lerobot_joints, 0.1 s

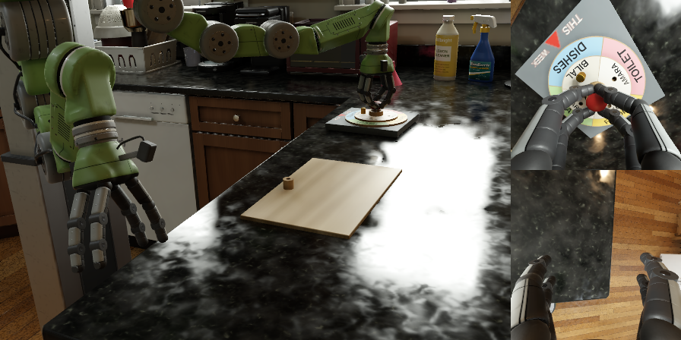R joints 35 -23 76 81 121 147 170, 431 -443 117, 30 -22 -93, 5 -97 24, 126, tips 18 -74 147, 18 74 147, -18 74 147, -18 -74 147. L joints 44 56 19 28 134 130 -48, 526 625 69, 0 -1 -100, 73 68 -1, 0, tips 21 4 142, 18 -9 145, -18 -7 144, -18 10 145. Torso joints 718. Base. Camera 917 -981 483, -42 84 -35, 90 43 -5
{"right_j1.pos": 35.2, "right_j2.pos": -23.3, "right_j3.pos": 76.3, "right_j4.pos": 81.2, "right_j5.pos": 120.8, "right_j6.pos": 146.7, "right_j7.pos": 170.4, "right_grip.pos": 100, "right_thumb_x.pos": 18.4, "right_thumb_y.pos": -73.8, "right_thumb_z.pos": 146.7, "right_index_x.pos": 18.4, "right_index_y.pos": 73.7, "right_index_z.pos": 146.7, "right_middle_x.pos": -18.4, "right_middle_y.pos": 73.7, "right_middle_z.pos": 146.7, "right_ring_x.pos": -18.4, "right_ring_y.pos": -73.7, "right_ring_z.pos": 146.7, "left_j1.pos": 44.0, "left_j2.pos": 56.4, "left_j3.pos": 18.5, "left_j4.pos": 28.2, "left_j5.pos": 133.7, "left_j6.pos": 129.7, "left_j7.pos": -47.6, "left_grip.pos": 0, "left_thumb_x.pos": 20.7, "left_thumb_y.pos": 3.8, "left_thumb_z.pos": 142.4, "left_index_x.pos": 18.4, "left_index_y.pos": -8.8, "left_index_z.pos": 144.7, "left_middle_x.pos": -18.4, "left_middle_y.pos": -7.5, "left_middle_z.pos": 144.4, "left_ring_x.pos": -18.4, "left_ring_y.pos": 9.7, "left_ring_z.pos": 144.7, "t1.pos": 718.3, "forward.pos": 0.0, "left.pos": 0.0, "turn_left.pos": 0.0}

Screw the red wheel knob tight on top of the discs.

{"right_j1.pos": 35.1, "right_j2.pos": -23.3, "right_j3.pos": 76.2, "right_j4.pos": 81.2, "right_j5.pos": 120.8, "right_j6.pos": 146.7, "right_j7.pos": 170.5, "right_grip.pos": 100, "right_thumb_x.pos": 18.4, "right_thumb_y.pos": -73.8, "right_thumb_z.pos": 146.7, "right_index_x.pos": 18.4, "right_index_y.pos": 73.6, "right_index_z.pos": 146.7, "right_middle_x.pos": -18.4, "right_middle_y.pos": 73.6, "right_middle_z.pos": 146.7, "right_ring_x.pos": -18.4, "right_ring_y.pos": -73.6, "right_ring_z.pos": 146.7, "left_j1.pos": 44.1, "left_j2.pos": 56.0, "left_j3.pos": 22.0, "left_j4.pos": 23.9, "left_j5.pos": 135.1, "left_j6.pos": 127.2, "left_j7.pos": -74.1, "left_grip.pos": 0, "left_thumb_x.pos": 18.7, "left_thumb_y.pos": -4.2, "left_thumb_z.pos": 137.4, "left_index_x.pos": 18.4, "left_index_y.pos": 13.3, "left_index_z.pos": 132.7, "left_middle_x.pos": -18.4, "left_middle_y.pos": 12.5, "left_middle_z.pos": 132.4, "left_ring_x.pos": -18.4, "left_ring_y.pos": -12.3, "left_ring_z.pos": 132.7, "t1.pos": 718.5, "forward.pos": 0.1, "left.pos": 0.1, "turn_left.pos": 0.0}
